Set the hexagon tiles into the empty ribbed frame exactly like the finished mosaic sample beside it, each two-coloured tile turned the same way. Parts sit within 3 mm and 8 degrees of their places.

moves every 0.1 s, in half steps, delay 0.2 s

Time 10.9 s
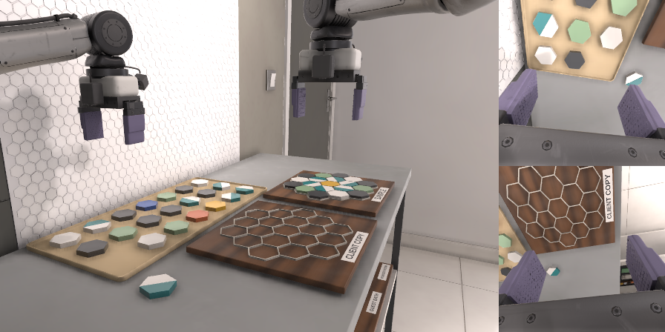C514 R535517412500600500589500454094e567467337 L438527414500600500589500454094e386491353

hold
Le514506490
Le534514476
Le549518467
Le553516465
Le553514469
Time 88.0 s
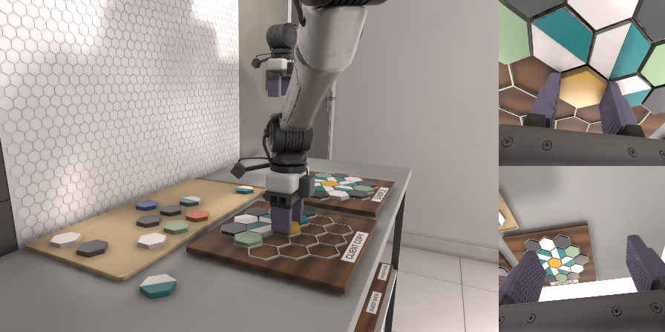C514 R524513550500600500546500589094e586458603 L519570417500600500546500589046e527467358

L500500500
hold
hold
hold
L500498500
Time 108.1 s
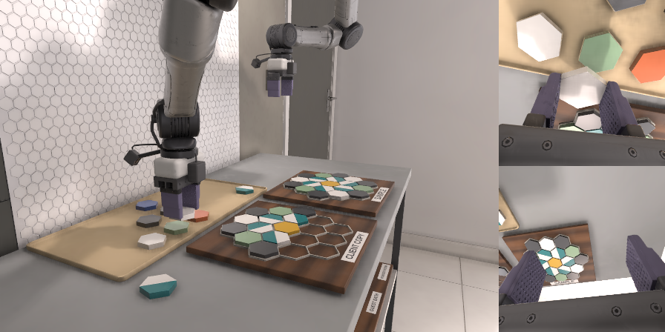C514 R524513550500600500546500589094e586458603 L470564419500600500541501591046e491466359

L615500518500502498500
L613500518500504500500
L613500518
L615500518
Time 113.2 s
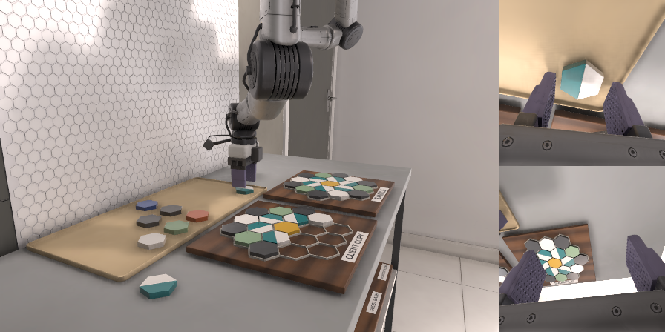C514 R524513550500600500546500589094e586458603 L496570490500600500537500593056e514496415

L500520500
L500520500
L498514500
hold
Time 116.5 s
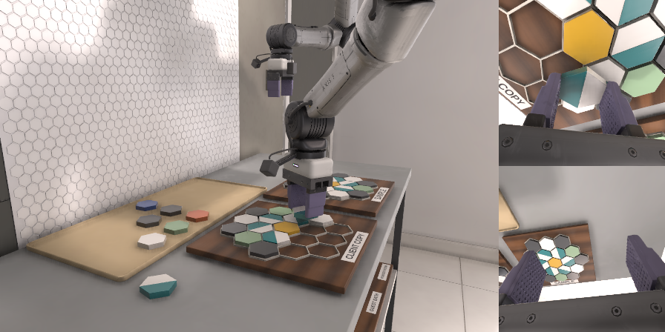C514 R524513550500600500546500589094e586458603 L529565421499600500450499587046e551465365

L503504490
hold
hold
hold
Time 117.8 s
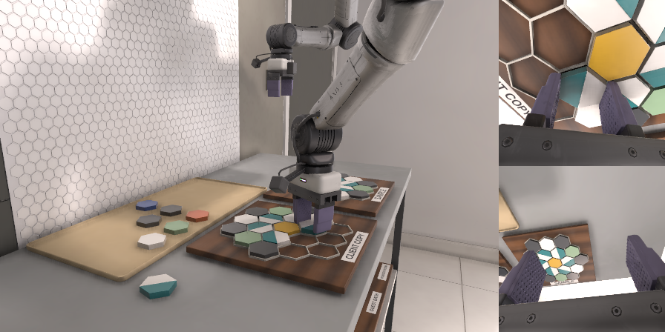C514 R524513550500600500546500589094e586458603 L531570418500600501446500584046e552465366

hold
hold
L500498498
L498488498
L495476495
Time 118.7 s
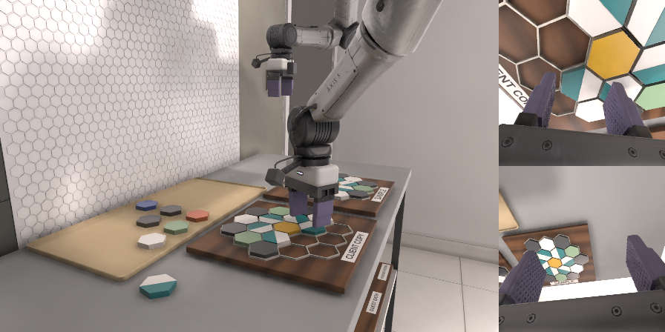C514 R524513550500600500546500589094e586458603 L528566416500600501447500585056e552462363

L415500444500510500500
L417500442500508498500
L415500444500508500500
L417500442500508500500
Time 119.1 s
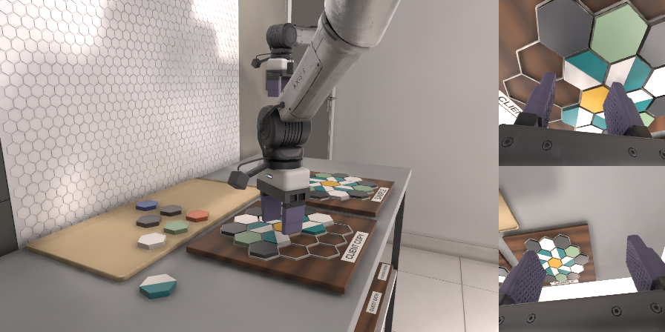C514 R524513550500600500546500589094e586458603 L513566405500600500452500588056e538460355

L417500442500508500500e417478472
L417500442500508500500e417476476
L415500444500510500500e422476481
L417502444500508500500e425480485
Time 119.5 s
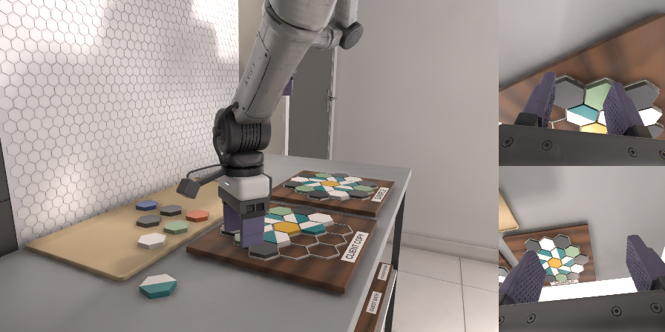C514 R524513550500600500546500589094e586458603 L496565393500600501457499590056e522456348

L419510444500508500500
L419520444500508500500
L428524450500508500500
L439522459500506500500
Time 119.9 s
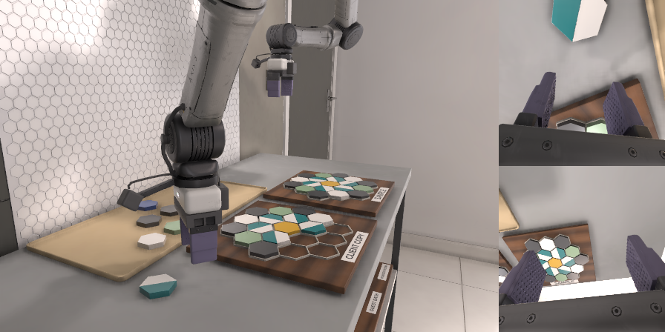C514 R524514550500600500546500589094e586458603 L478567381500600501462499593056e506452345

L458516470498504500500
L472512482
L489508492500502500500
hold
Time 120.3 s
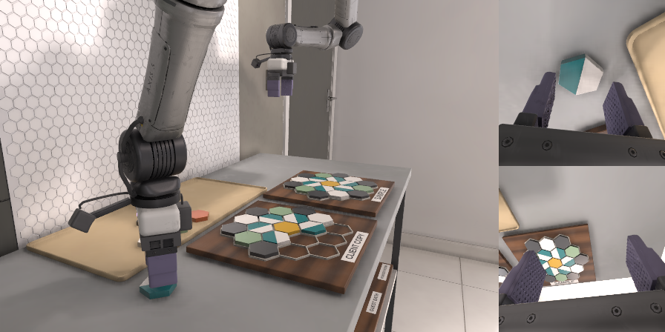C514 R524513550500600500546500589094e586458603 L467571373500600500466500594056e497453347

L500500498
hold
hold
L502510500500502500500
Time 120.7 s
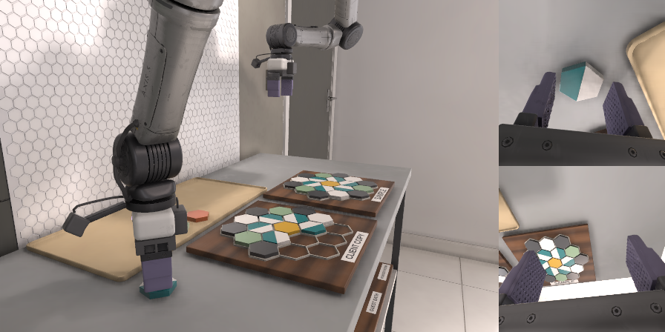C514 R524513550500600500546500589094e586458603 L466572372500600500467500594056e496454347

L504518501500504500500
L504518503500504500500
L502512500
hold
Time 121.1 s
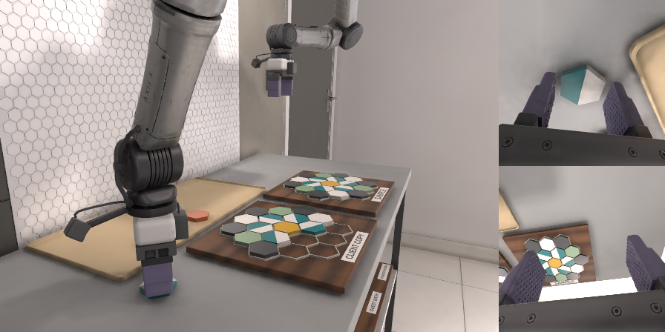C514 R524513550500600500546500589094e586458603 L467574372500600500468500595056e496455348

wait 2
L500500500500500500460
L500500500500500500460
L500500500500500500460
hold
L500500500500500500460
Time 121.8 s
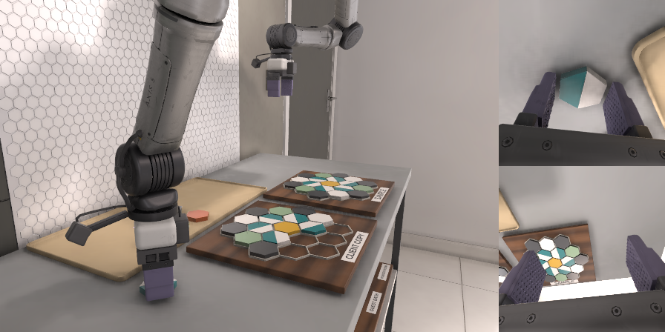C514 R524513550500600500546500589094e586458603 L467575372500600500469500595056e496456349

L500500500500500500490
L500500500500500500490
L500500500500500500490
L500492500
L502480502
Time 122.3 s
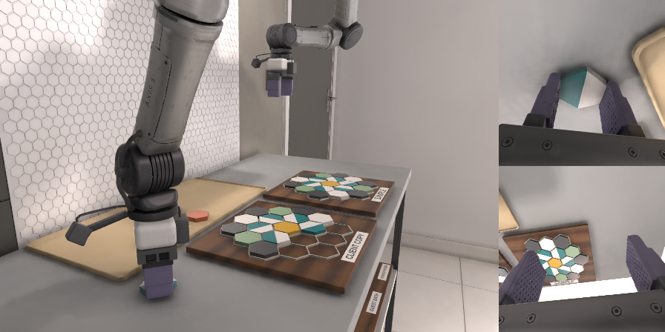C514 R524513550500600500546500589094e586458603 L467575372500600500469500595046e496456349

L513468508500506500500
L530464516500512500500
L553464528500520500500
L573468541500528500500
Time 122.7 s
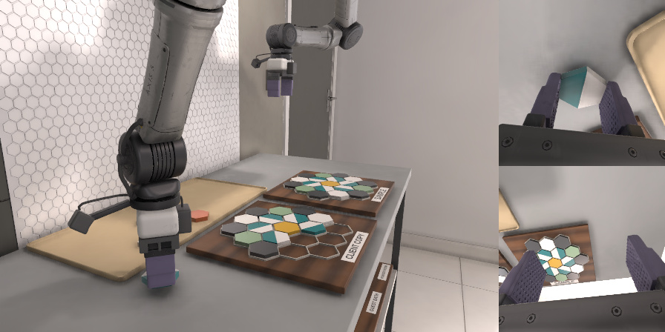C514 R524513550500600500546500589094e586458603 L469569374500600500473500596046e497452346

L584476548500532500500
L588484551500532500500
L588490551500534500500
L586496548500534500500
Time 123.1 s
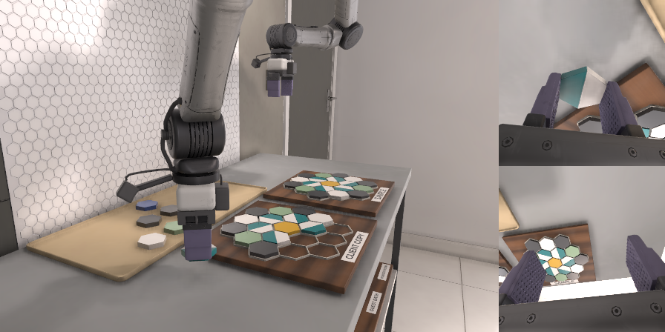C514 R524513550500600500546500589094e586458603 L483564382500600500491500600046e502449343

L586500548500534500500e539518510
L588500549500532500500
L586500548500532500500
L588500551500534498500
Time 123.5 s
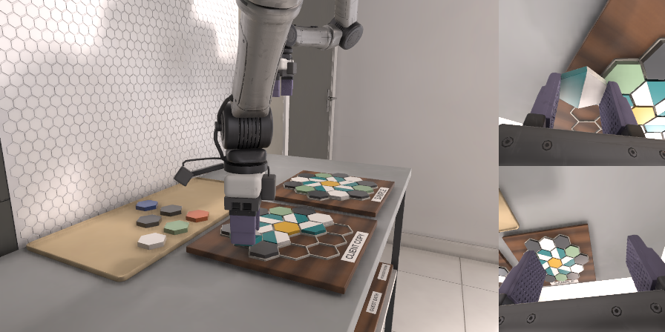C514 R524513550500600500546500589094e586458603 L501564392500600500515500599046e511451344

L580504546500532500500
L569512540500526500500
L554516530500520500500
L535514521500514500500
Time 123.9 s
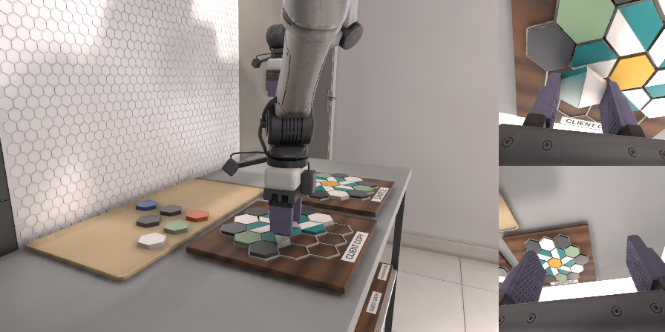C514 R524513550500600500546500589094e586458603 L519564402500600500537500593046e520456348

L519510511500508500500
hold
L502500500
hold
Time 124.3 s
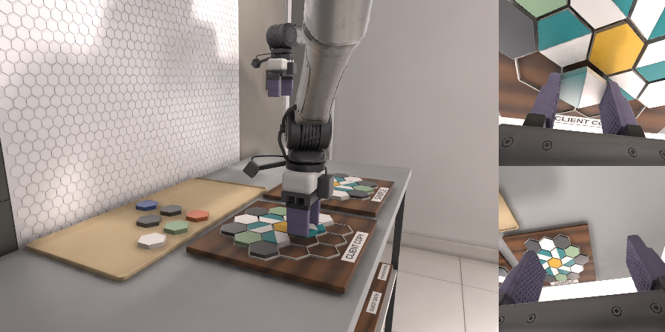C514 R524513550500600500546500589094e586458603 L525567406500600500546500589046e526460351

hold
hold
hold
L498500498
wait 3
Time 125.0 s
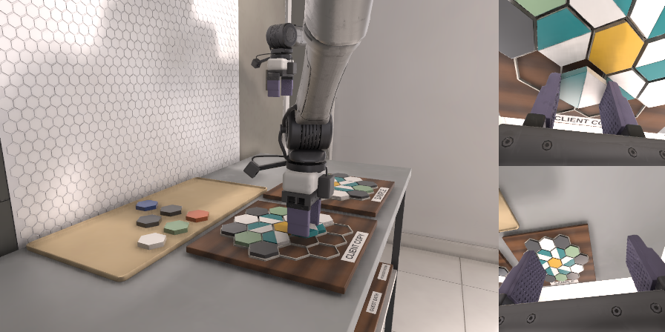C514 R524513550500600500546500589094e586458603 L525567406500600500546500589046e526460351

L500510500
L500518500
L502516502
L502510502
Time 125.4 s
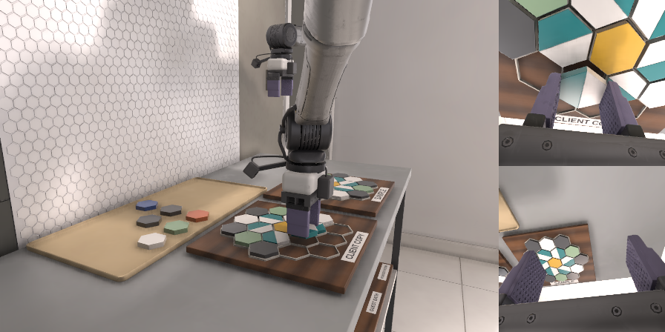C514 R524513550500600500546500589094e586458603 L525568406500600500546500589046e526460351

L500506500
L500504500500500500510
hold
L500500500
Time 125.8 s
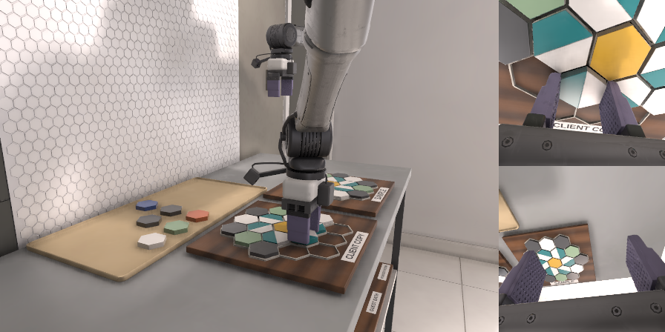C514 R524513550500600500546500589094e586458603 L525570406500600500546500589046e526462353

hold
L498498500
L498486500
L492476501
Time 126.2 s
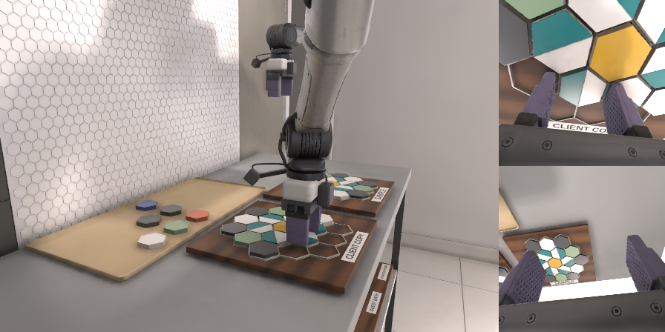C514 R524513550500600500546500589094e586458603 L526570406500600500546500589056e526462353

L474476500e472488486
L449482501
L421490503
L404498505
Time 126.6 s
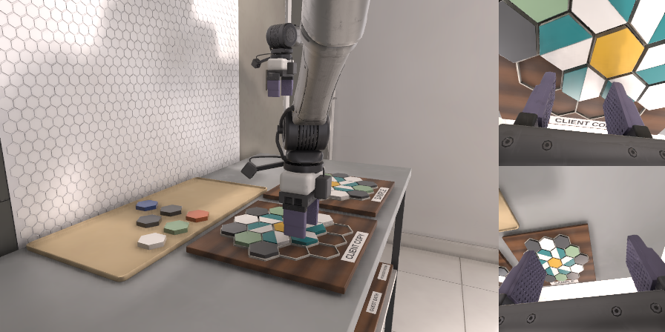C514 R524513550500600500546500589094e586458603 L523567406500600500545500589056e524460351

L394500505
L394500505
L395500503
L396500504
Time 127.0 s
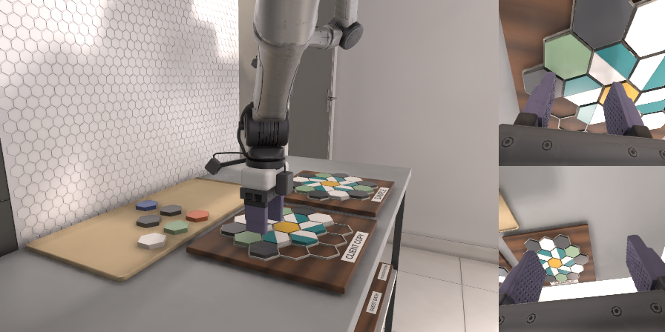C514 R524513550500600500546500589094e586458603 L505565407500600500546500589056e512460350

L395500503
L395500503
L394506505
L398512506
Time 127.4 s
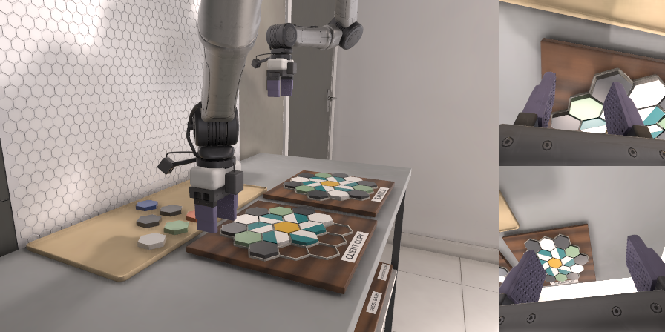C514 R524513550500600500546500589094e586458603 L483565408500600500546500589056e499461352

L408516505
L425518504
L447518503
L467514501
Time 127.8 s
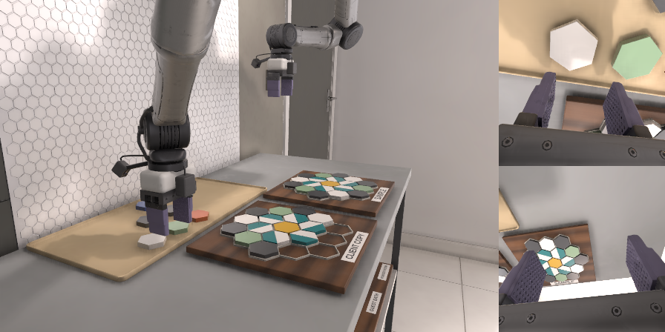C514 R524513550500600500546500589094e586458603 L462567408500600500546500589056e489464357

L484506500
hold
hold
hold
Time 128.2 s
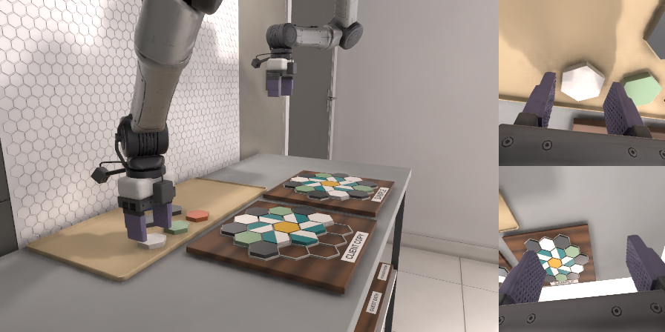C514 R524513550500600500546500589094e586458603 L454570409500600500546500589056e485466361

hold
L504510501
L506520501
L506520501
L500512500
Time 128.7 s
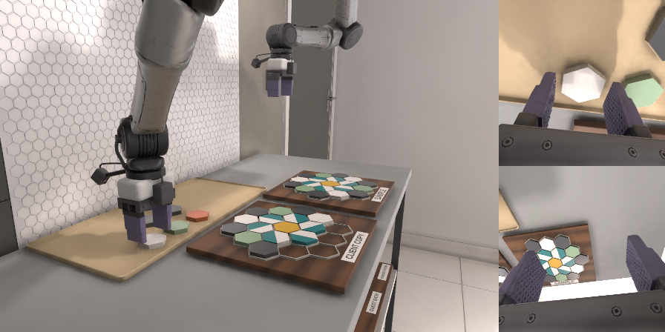C514 R524513550500600500546500589094e586458603 L454572409500600500546500589056e486467362

hold
L500502500
hold
L500500500500500500460
L500500500500500500460
L500500500500500500460
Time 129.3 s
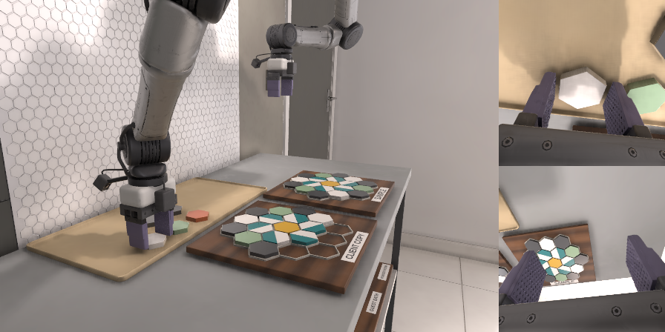C514 R524513550500600500546500589094e586458603 L454574409500600500546500589056e486468363

L500500500500500500460
L500500500500500500490
L500500500500500500490
L500492498500500500490
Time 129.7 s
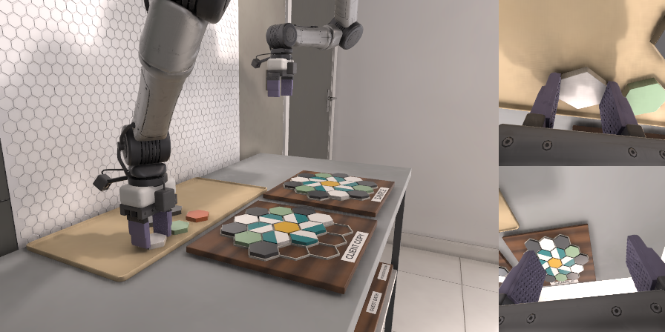C514 R524513550500600500546500589094e586458603 L454574409500600500546500589046e486468363

L502480498
L515468496e495474477
L533464493
L559464486
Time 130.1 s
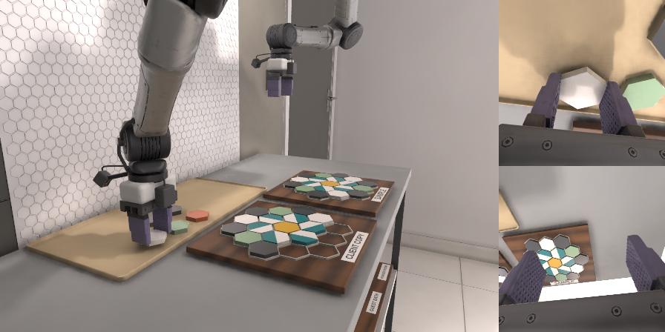C514 R524513550500600500546500589094e586458603 L455571409500600500545500589046e486467361

L579468483
L592478479
L596490479
L596498479
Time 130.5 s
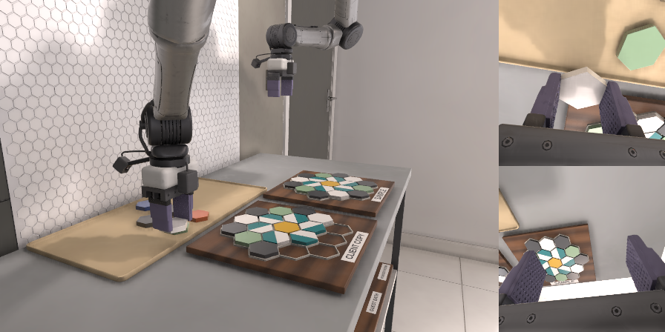C514 R524513550500600500546500589094e586457603 L468564406500600500546500589046e489460354

L596500479
L596500479
L596500479
L596500479
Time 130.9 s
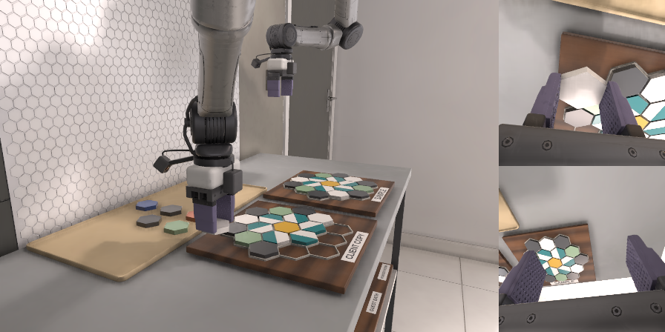C514 R524513550500600500546500589094e586458603 L488563401500600500546500589046e499456349

L596502479
L590504480
L577512485
L559516486
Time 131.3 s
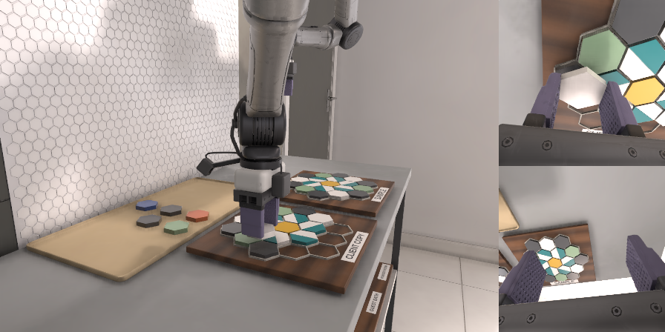C514 R524513550500600500546500589094e586457603 L508564397500600500546500589046e510454346

L540514491
L523510495
hold
hold
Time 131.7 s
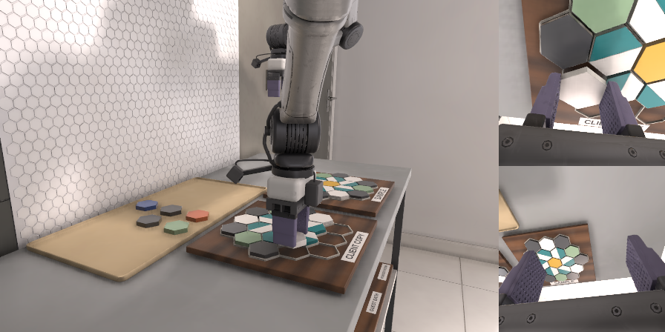C514 R524513550500600500546500589094e586458603 L519567395500600500546500589046e520454347

hold
L498508500
L498516500
L500518502
L500512502
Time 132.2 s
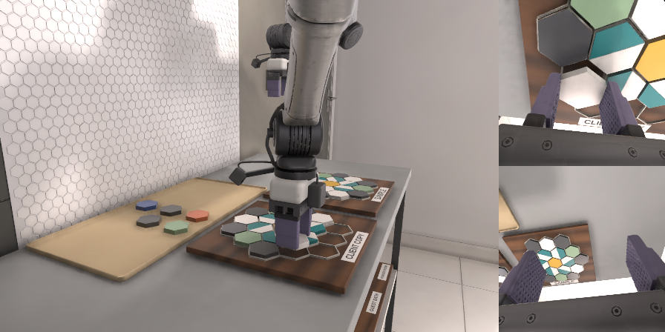C514 R524513550500600500546500589094e586458603 L519567395500600500546500589046e521455347

L500506500
L500502498500500498510
hold
hold
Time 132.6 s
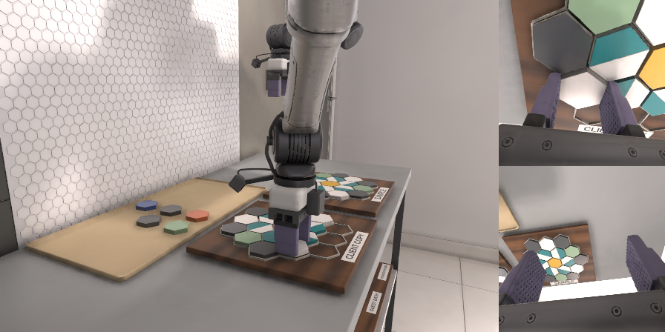C514 R524513550500600500546500589094e586458603 L519570395500600500546500589046e521457348

hold
hold
hold
L500498500
